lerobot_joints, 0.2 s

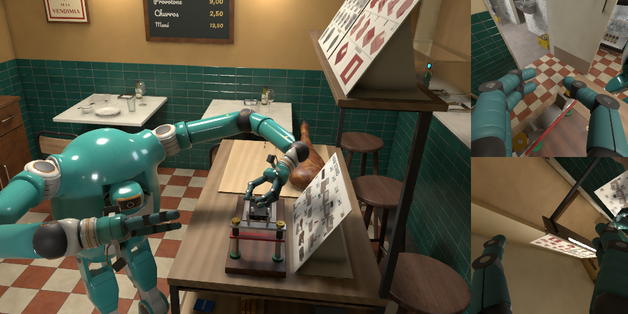R joints 86 67 -50 74 -19 35 -14, 662 -165 1318, 52 85 8, -64 45 -62, 126, tips 0 -75 146, 12 74 147, -12 74 147. L joints 99 80 -90 75 -7 73 173, 525 225 1144, 1 -91 -40, -99 4 -13, 38, tips 0 28 145, 12 -27 146, -12 -27 147. Torso joints 473. Base. Camera 1226 -531 1767, -65 63 -42, 69 73 1
{"right_j1.pos": 85.8, "right_j2.pos": 67.4, "right_j3.pos": -50.1, "right_j4.pos": 73.6, "right_j5.pos": -19.3, "right_j6.pos": 35.3, "right_j7.pos": -14.3, "right_grip.pos": 100, "right_thumb_x.pos": 0.0, "right_thumb_y.pos": -75.0, "right_thumb_z.pos": 145.5, "right_index_x.pos": 11.5, "right_index_y.pos": 73.7, "right_index_z.pos": 146.7, "right_middle_x.pos": -11.5, "right_middle_y.pos": 73.7, "right_middle_z.pos": 146.7, "left_j1.pos": 99.5, "left_j2.pos": 79.9, "left_j3.pos": -90.3, "left_j4.pos": 75.4, "left_j5.pos": -7.0, "left_j6.pos": 73.3, "left_j7.pos": 172.8, "left_grip.pos": 30, "left_thumb_x.pos": 0.0, "left_thumb_y.pos": 28.1, "left_thumb_z.pos": 145.2, "left_index_x.pos": 11.5, "left_index_y.pos": -27.3, "left_index_z.pos": 146.5, "left_middle_x.pos": -11.5, "left_middle_y.pos": -27.1, "left_middle_z.pos": 146.5, "t1.pos": 472.5, "forward.pos": 0.0, "left.pos": 0.0, "turn_left.pos": 0.0}

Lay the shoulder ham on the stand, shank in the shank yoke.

{"right_j1.pos": 91.6, "right_j2.pos": 66.4, "right_j3.pos": -56.0, "right_j4.pos": 69.6, "right_j5.pos": -33.9, "right_j6.pos": 46.5, "right_j7.pos": -5.8, "right_grip.pos": 100, "right_thumb_x.pos": 0.0, "right_thumb_y.pos": -74.9, "right_thumb_z.pos": 145.6, "right_index_x.pos": 11.5, "right_index_y.pos": 73.6, "right_index_z.pos": 146.8, "right_middle_x.pos": -11.5, "right_middle_y.pos": 73.6, "right_middle_z.pos": 146.8, "left_j1.pos": 99.4, "left_j2.pos": 79.9, "left_j3.pos": -90.3, "left_j4.pos": 75.4, "left_j5.pos": -7.0, "left_j6.pos": 73.3, "left_j7.pos": 172.7, "left_grip.pos": 30, "left_thumb_x.pos": 0.0, "left_thumb_y.pos": 27.7, "left_thumb_z.pos": 144.8, "left_index_x.pos": 11.5, "left_index_y.pos": -26.9, "left_index_z.pos": 147.1, "left_middle_x.pos": -11.5, "left_middle_y.pos": -28.1, "left_middle_z.pos": 146.3, "t1.pos": 472.7, "forward.pos": 0.0, "left.pos": 0.0, "turn_left.pos": 0.0}
